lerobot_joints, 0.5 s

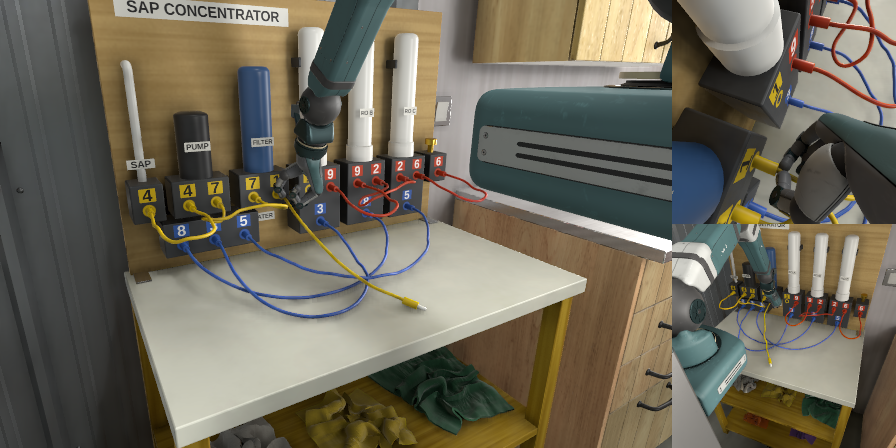R joints -8 63 81 14 118, 718 113 147, 49 60 -63, -3 -72 -70, 0, tips 16 38 105, 19 53 107, 7 44 68. Torso joints 877. Camera -135 478 404, 82 -48 -32, -51 -86 1
{"j1.pos": -7.7, "j2.pos": 63.3, "j3.pos": 81.3, "j4.pos": 13.6, "j5.pos": 118.1, "grip.pos": 0, "thumb_x.pos": 15.8, "thumb_y.pos": 37.7, "thumb_z.pos": 105.3, "index_x.pos": 19.0, "index_y.pos": 53.1, "index_z.pos": 107.5, "middle_x.pos": 6.8, "middle_y.pos": 43.7, "middle_z.pos": 67.8, "t1.pos": 876.8}

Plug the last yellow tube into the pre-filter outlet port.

{"j1.pos": -8.0, "j2.pos": 62.5, "j3.pos": 83.2, "j4.pos": 12.1, "j5.pos": 118.1, "grip.pos": 0, "thumb_x.pos": 18.5, "thumb_y.pos": 47.6, "thumb_z.pos": 100.5, "index_x.pos": 20.7, "index_y.pos": 42.1, "index_z.pos": 101.6, "middle_x.pos": 6.8, "middle_y.pos": 44.7, "middle_z.pos": 63.0, "t1.pos": 876.8}
